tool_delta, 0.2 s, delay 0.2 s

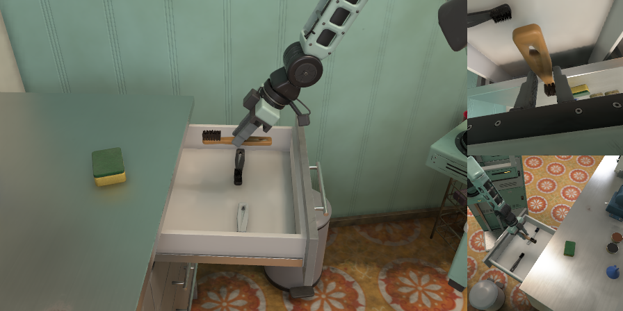R 6 569 872, -59 81 2, -5 0 -100, 25. Camera 758, -1 58 81, 100 1 0

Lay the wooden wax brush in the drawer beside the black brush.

R532484591502501501475
